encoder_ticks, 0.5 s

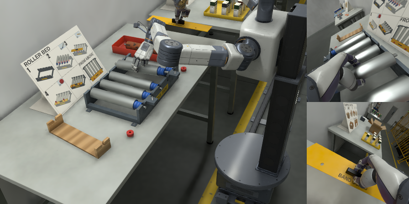R joints 121 20 -117 88 -89 103 -31, 597 -166 144, 21 1 -98, 6 -100 0, 9, tips 15 34 124, 25 58 125, 7 58 125, -10 43 56, -22 41 51. L joints 112 48 -109 104 73 -109 146, 558 330 102, 21 1 -98, 5 -100 0, 43, tips 16 -17 124, 24 -75 125, 7 -75 125, -10 -43 56, -22 -41 51. Torso joints 570. Base. Camera -339 1569 1032, 44 -66 -60, -85 -52 -5
3426,2273,718,3053,1032,3216,1693,9,15,34,124,25,58,125,7,58,125,-10,43,56,-22,41,51,3323,2594,810,3227,2879,810,3705,43,16,-17,124,24,-75,125,7,-75,125,-10,-43,56,-22,-41,51,570,0,0,2048

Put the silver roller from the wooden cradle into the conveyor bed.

3429,2275,719,3056,1033,3218,1694,0,17,50,118,23,52,123,6,49,120,-10,43,56,-21,41,51,3335,2605,758,3275,2853,859,3772,28,23,-70,100,21,-47,116,5,-49,115,-10,-43,55,-22,-41,51,570,0,0,2048
